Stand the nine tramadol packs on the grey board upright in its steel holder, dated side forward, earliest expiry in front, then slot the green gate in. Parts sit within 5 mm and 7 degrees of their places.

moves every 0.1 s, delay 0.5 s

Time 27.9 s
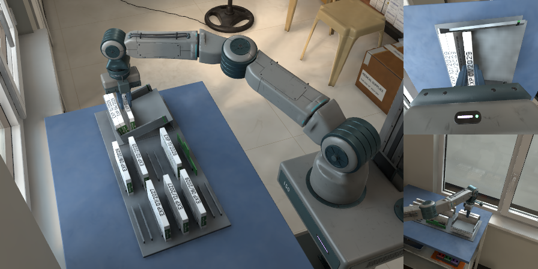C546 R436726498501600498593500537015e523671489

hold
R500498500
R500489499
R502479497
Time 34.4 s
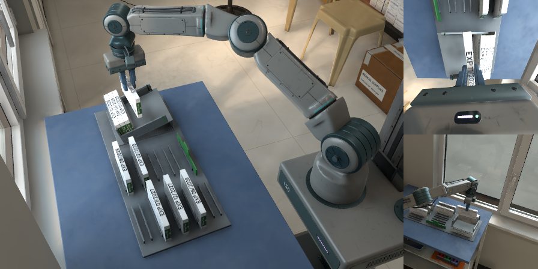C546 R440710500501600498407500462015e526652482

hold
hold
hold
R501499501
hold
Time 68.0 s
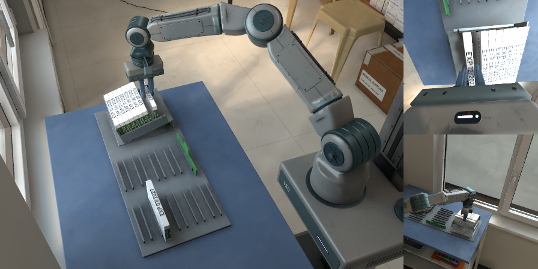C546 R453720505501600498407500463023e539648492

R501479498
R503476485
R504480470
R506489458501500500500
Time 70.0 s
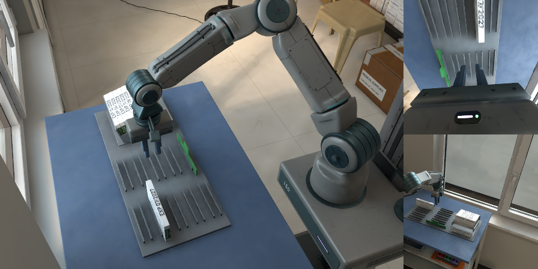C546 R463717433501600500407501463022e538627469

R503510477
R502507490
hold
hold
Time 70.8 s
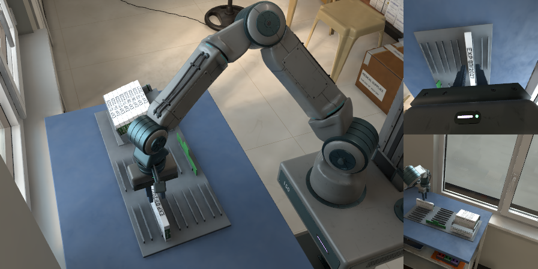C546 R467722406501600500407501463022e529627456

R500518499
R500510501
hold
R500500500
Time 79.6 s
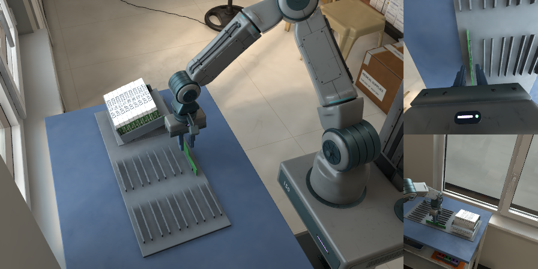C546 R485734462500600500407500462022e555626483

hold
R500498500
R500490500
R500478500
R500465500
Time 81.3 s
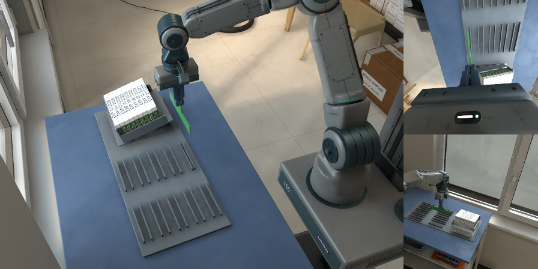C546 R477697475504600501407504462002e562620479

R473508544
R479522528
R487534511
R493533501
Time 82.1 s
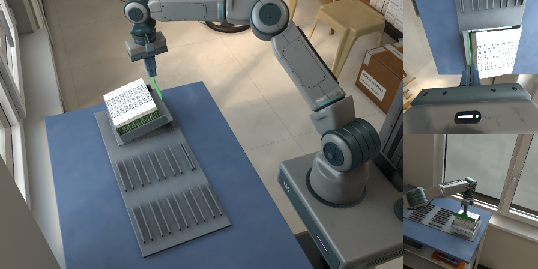C546 R457705507507600502408507463002e540643489

hold
R500503500
R501506501
R502507501
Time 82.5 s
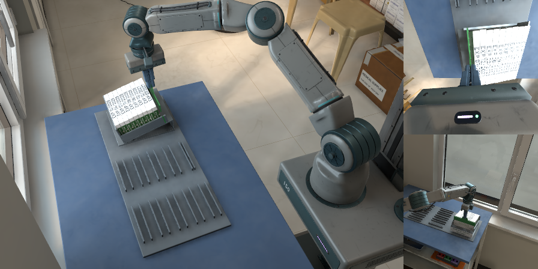C546 R456712507507600503408508463002e539646490

R502507501
R501506501
R501505501
R501504500
R501504500
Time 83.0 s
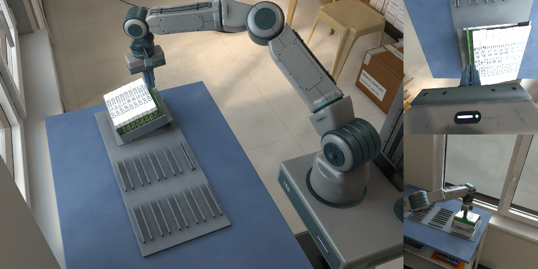C546 R456713507507600503408508463002e539646491

R501505501
R501506501
hold
hold
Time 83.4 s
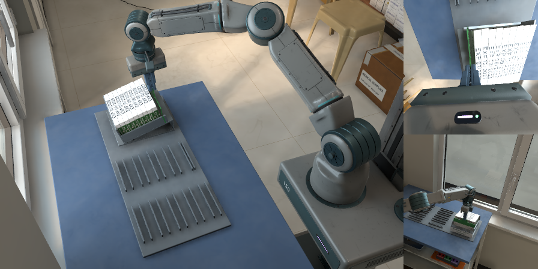C546 R457716508507600503408508463002e539647491

R500501501500500500510
R501501501500500500506
hold
hold
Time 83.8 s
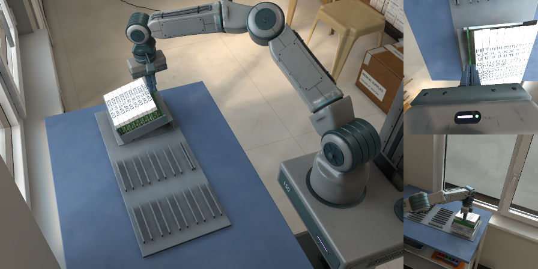C546 R457718507507600503408507463002e540647492

R501499500
R501497500
R500495500
R500493500
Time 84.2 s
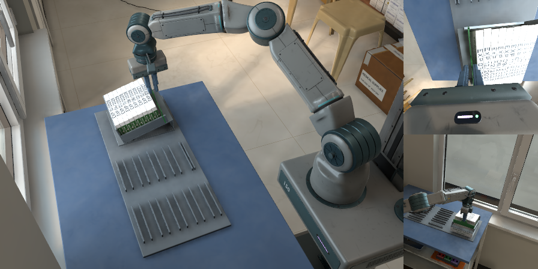C546 R457718508507600503408507463006e540647492

R500494500
hold
R499500498
hold
R500501499
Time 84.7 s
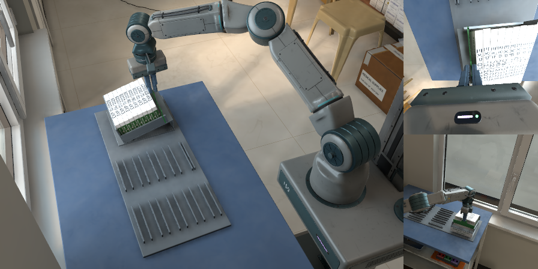C546 R457717508507600503407507463006e540647492

R502506501499500502500
R504510501499500503500
R505513501499500502500
R504516501
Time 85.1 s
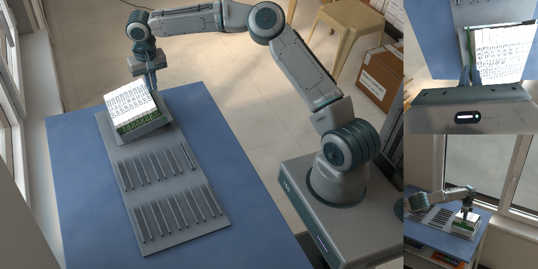C546 R457716508507600503407507463006e540646492

R503518501
R501507501
R501503500
R500500500
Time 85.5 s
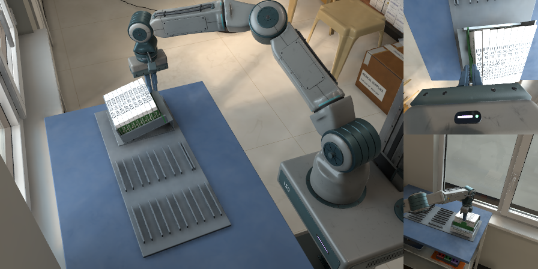C546 R458717508503600502407504463006e542646493

R499494500
R498486499
R497478498
R497474498
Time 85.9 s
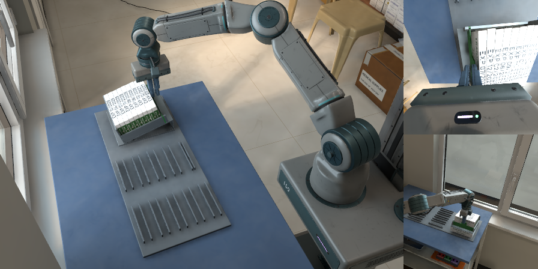C546 R459722508504600501407504463006e543648494

R498482499
R499493499
hold
hold
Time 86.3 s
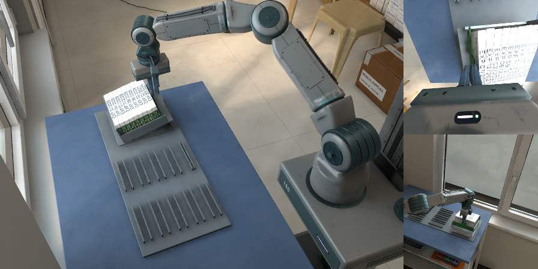C546 R458718508504600501407504463006e542646493

hold
hold
hold
R501501500
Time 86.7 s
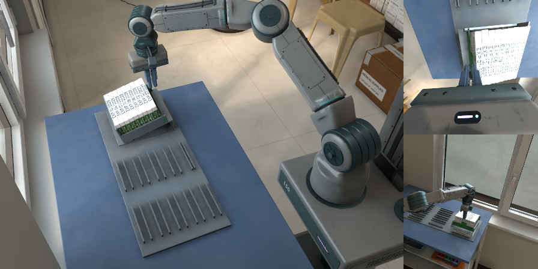C546 R457712507504600501407504463006e542645492

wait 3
R500488500500500501540
R501475500500500501540
R505461501500500501536
R509454503499500501500
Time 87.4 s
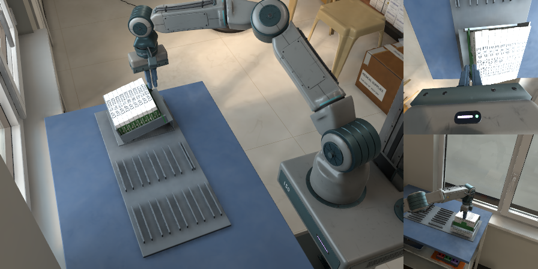C546 R457712507504600501407504463006e542645492

R517453507499500502500
R523458509
R523467509500500501500
R517477506
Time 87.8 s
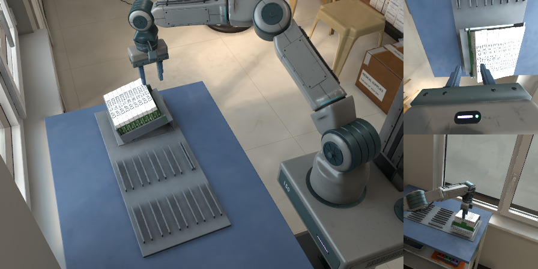C546 R458703508503600501407503463050e544641490

R509489503
hold
R500500500
hold
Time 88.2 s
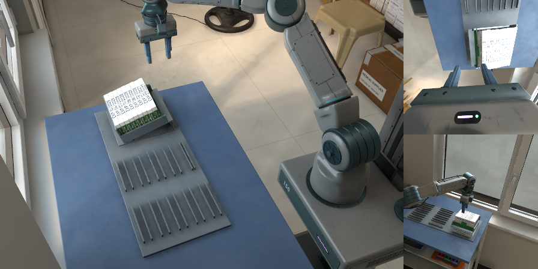C546 R466685511500600500407500463050e552634489

hold
hold
hold
hold
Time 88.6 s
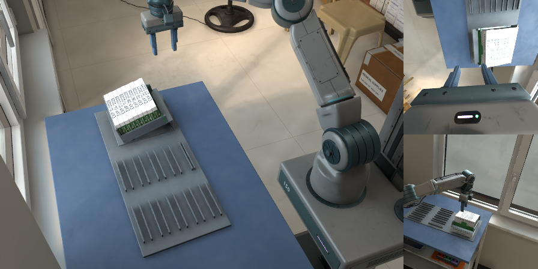C546 R469682512500600500407500463050e554632489

hold
hold
hold
R501500500
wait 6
R499500500
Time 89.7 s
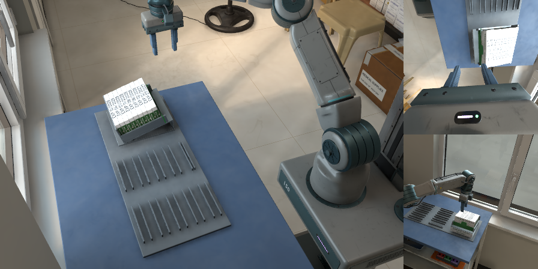C546 R469682512500600500407500463050e554632489

hold
hold
hold
hold
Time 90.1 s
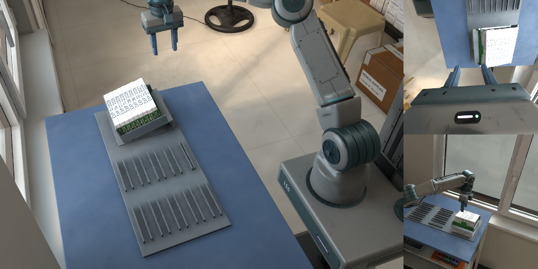C546 R469682512500600500407500463050e554632489

done
